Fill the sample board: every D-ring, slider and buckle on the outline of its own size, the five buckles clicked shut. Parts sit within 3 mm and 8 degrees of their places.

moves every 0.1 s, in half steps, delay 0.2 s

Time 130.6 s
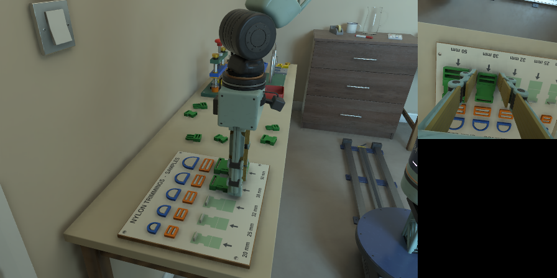C529 R519612402500600500474500403053e605455438

R515478534
R525486552500504498500
R534494574500506498500
R541498585502508500500
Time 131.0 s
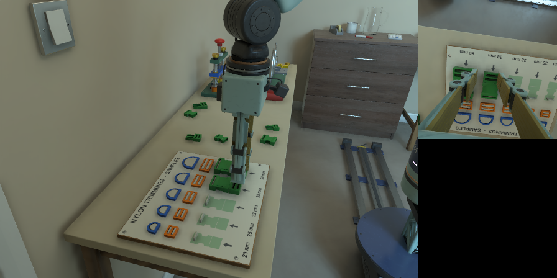C529 R522606406500600500473500404050e608451441

R545498593502508500500
R545498593502508500500
R543500595502506498500
R545500595502506498500
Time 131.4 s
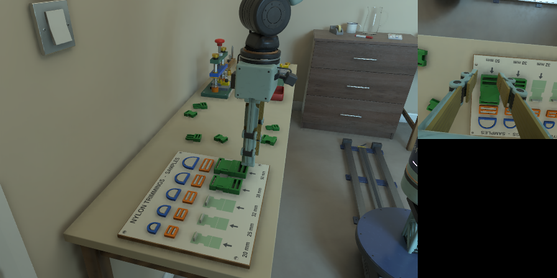C529 R530606424499600499467499405050e613442451

R545500595503508497500
R545500595503508497500
R542504591503506497500
R541508587503506497500
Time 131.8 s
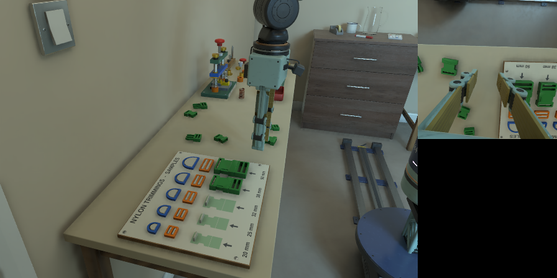C529 R540606444499600499462498407050e618435462

R534512574
R527514560
R519514539
R511510524502502500500
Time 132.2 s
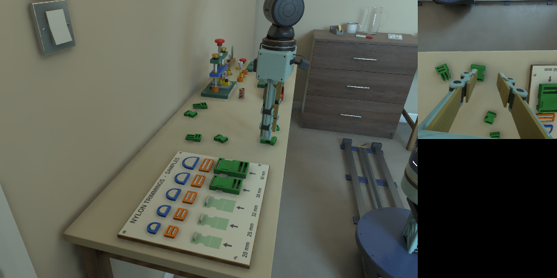C529 R548607462499600499459499409050e622431472

R504506509
R501502504
hold
hold
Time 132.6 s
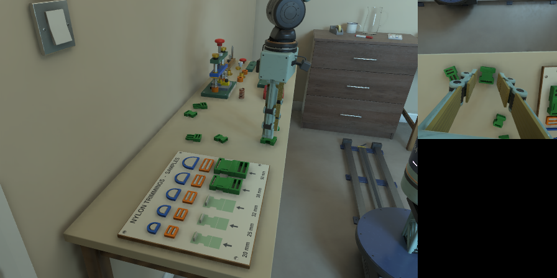C529 R550609466499600499459499409050e622431475

R500514498
R498526498
R498532500
R500524500
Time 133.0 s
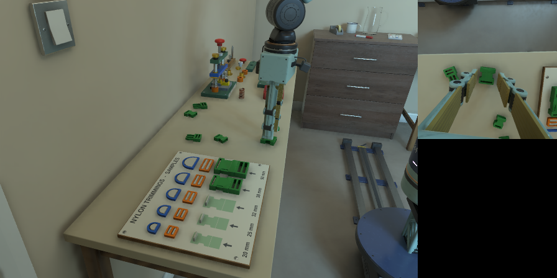C529 R550611466500600500459499409050e621431475

R500516500
R500510500
hold
hold
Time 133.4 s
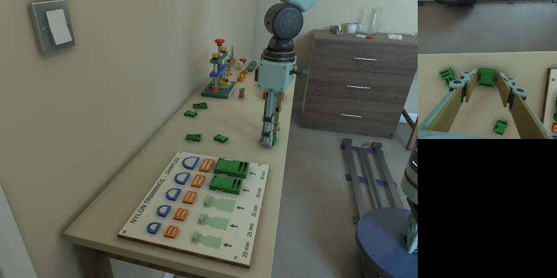C529 R549616466500600500459500409050e617434474

R500500500500500500486
hold
hold
hold
hold
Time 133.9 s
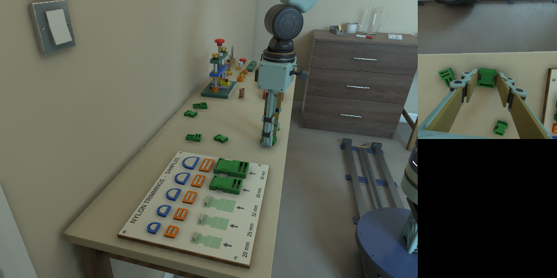C529 R550616466500600500459500409043e617435474

hold
R500480500500500500493
R500460500
R499452494
R491462486500498498500
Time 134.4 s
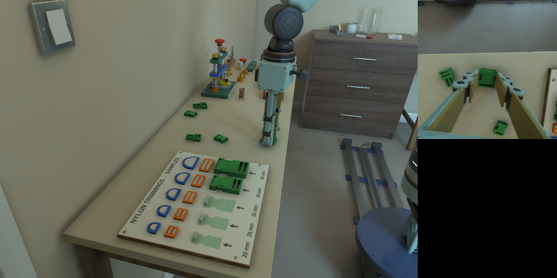C529 R549615466500600500459500409041e618434475

R480476465502496498504
R467484444
R456494421500496500500
R448498409498494500500
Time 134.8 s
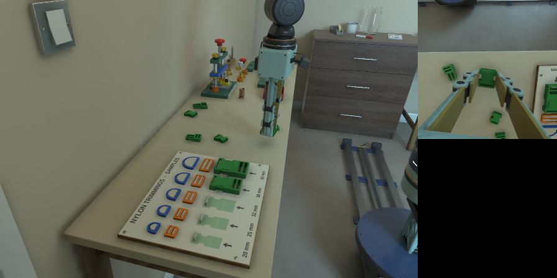C529 R548606463500600500460500408041e622431473

R444502402498492502500
R444502400498494502500
R444500400497494503500
R444500402497494503500
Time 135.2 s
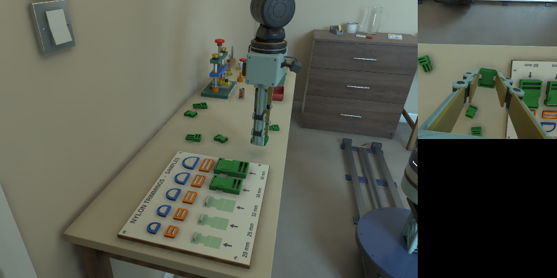C529 R538605445501600501463502407041e617436463

R444500402497494503500
R442502400497494503500
R444502402497492503500
R442502402
